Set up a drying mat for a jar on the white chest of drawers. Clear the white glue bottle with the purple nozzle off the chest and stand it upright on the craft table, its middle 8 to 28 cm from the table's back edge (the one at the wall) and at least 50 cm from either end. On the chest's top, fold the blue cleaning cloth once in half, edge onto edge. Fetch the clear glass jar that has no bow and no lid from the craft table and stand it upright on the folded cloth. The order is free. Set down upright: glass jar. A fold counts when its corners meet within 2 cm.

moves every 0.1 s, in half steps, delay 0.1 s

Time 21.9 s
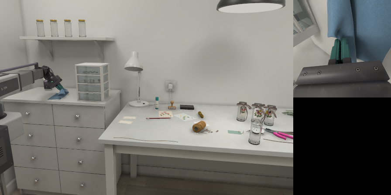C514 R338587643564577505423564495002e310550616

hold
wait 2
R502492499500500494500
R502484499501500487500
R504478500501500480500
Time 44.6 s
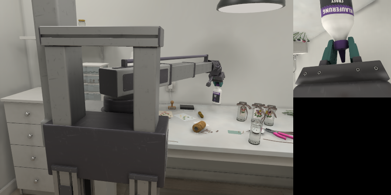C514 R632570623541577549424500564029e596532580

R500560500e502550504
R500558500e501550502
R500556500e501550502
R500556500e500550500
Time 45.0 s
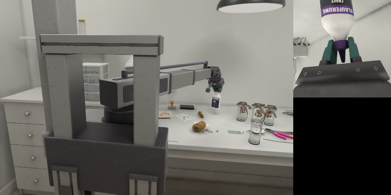C514 R632581623540578548424500564029e597542580

R500552500e497550499
R500540500e496544495
Re497526497
hold
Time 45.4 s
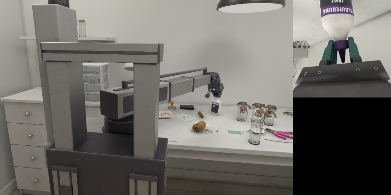C514 R633589623541576549424500564029e596551580

hold
R500502500498500501521
hold
hold
hold
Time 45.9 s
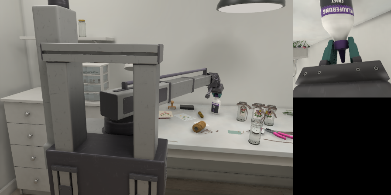C514 R632589623541576549424500564032e596552580

R500502500500500500500
R500500500
R497500497500500500530
R480500478
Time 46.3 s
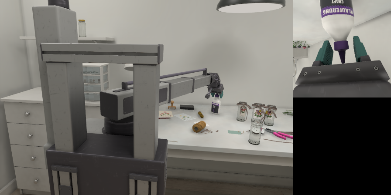C514 R632590623541576549424500564050e596552580

R458498452
R436498425
R422500411
R413502406500498500500
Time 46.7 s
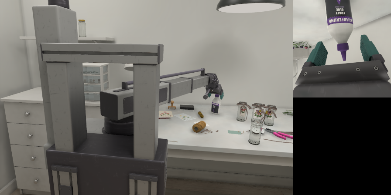C514 R626590615541577549424500564080e590552572

R409502406
R405500407500496500500
R402500411
R402500411498496501500
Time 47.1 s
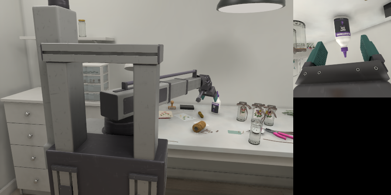C514 R608590597541576550423500563080e572552553

R402502411498496501500
R401502409
R402502411500496500500
R403500413
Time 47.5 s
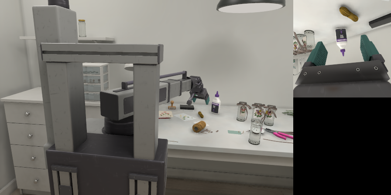C514 R589590580540576551421500561080e554552535

R400500412498496501500
R403502413498496501500
R406502416
R421502429500496500500
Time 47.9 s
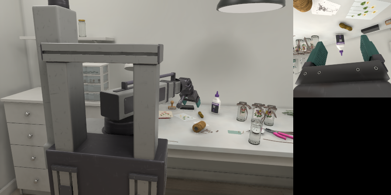C514 R570590563539577551420501559080e537552518

R438500446
R467500468
hold
hold
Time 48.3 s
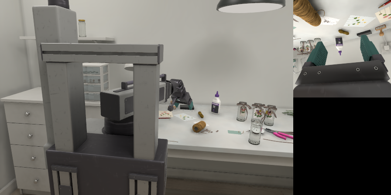C514 R558590551538576552419501558080e525552505

R501502502
hold
R500496500
R500486500e500486500
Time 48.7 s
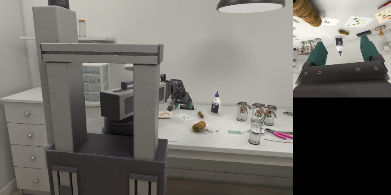C514 R558590551538577552419501558080e525552506

R500478500e500478500
R500478500e500478500
hold
hold
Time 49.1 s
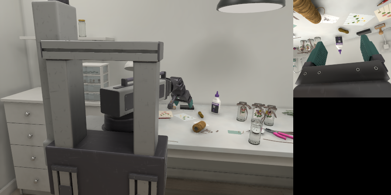C514 R558586551538577552419501558080e525549505

hold
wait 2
B500503500
B500510500
B500518500
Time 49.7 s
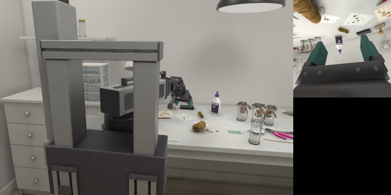C514 R557586551538577552419501558080e525549506

B499526500
B499534500
B499541499
B498549499
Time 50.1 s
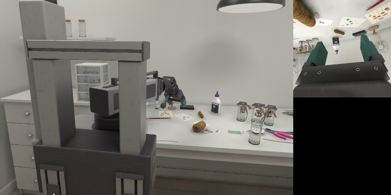C514 R546586553538577552419501558080e515549507

B498554500
B499560500
B498564499
B497568499
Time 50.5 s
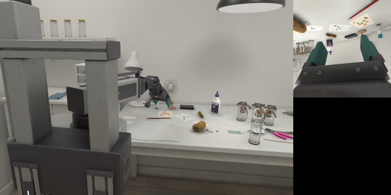C514 R523586556538577552419501558080e493549510

B498571499
B498574500
B497575500
B497575500
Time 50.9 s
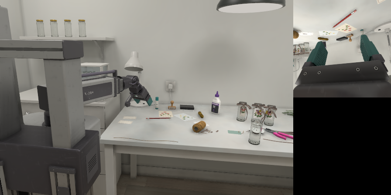C514 R494586559538577552419501558080e465549513

B498574499
B498573499
B497571499
B497567499
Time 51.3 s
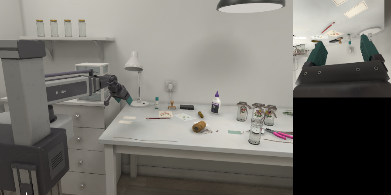C514 R460586564538577552419501559080e427549518

B498562499
B498557500
B498551500
B498545500
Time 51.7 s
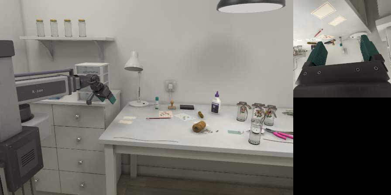C514 R439586566538577552419501559080e408549520

B499538500
B499531500
B499522499
B499514499
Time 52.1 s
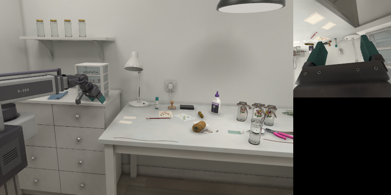C514 R424586568538577552419501559080e392549522

B500507500
hold
hold
hold
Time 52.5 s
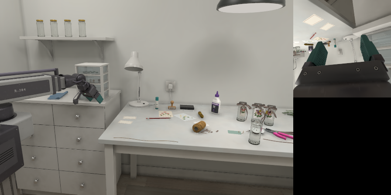C514 R421586569538577552419501559080e388549523

hold
hold
R471502513498494501472
R439504526496486502500
R404504541496478502500
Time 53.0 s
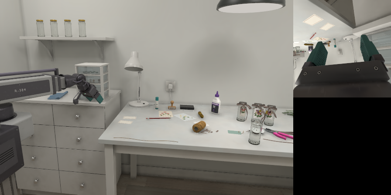C514 R420586569538577552418501558080e387549523

R387504546496474502500
R374506551497472503500
R372506552495470504500
R371504555497470503500
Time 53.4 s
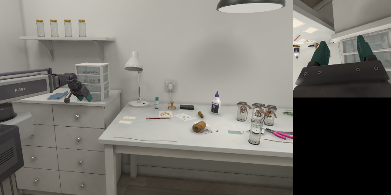C514 R397587579527579555410502543057e371549530

R371502555499470503500
R370502553499470503500
R369500554499470503500
R369500554501470502500
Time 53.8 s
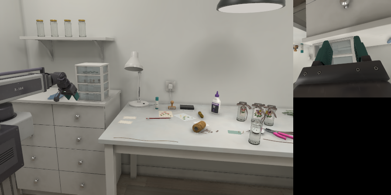C514 R372588589516580558403502525052e357549537

R372498557502470504500
R384502569499470503500
R397504585496472502500
R424510602492476501500
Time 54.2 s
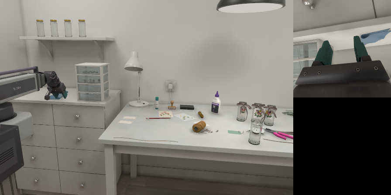C514 R352588598506580560400501508052e347549545

R450512606488482503500
R472512592488488503500
R482508571492492501500
R490504539496494500500
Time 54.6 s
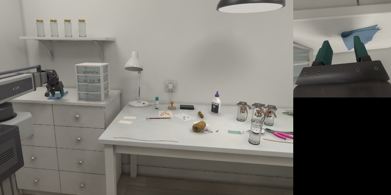C514 R340590617498584554400500496052e341549566

hold
hold
hold
hold
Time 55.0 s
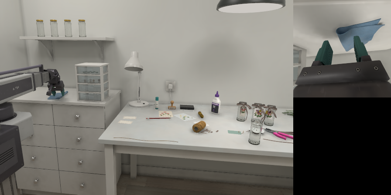C514 R339590622497585552400500493052e341549572

hold
hold
R502500499
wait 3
R501510502487502499500
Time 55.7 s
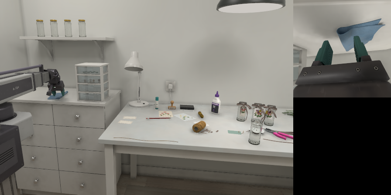C514 R339590622497585552400500493052e341549571

R501520502475502498500
R501526502467500499500
R500524500465500500500
R500522500464500498500
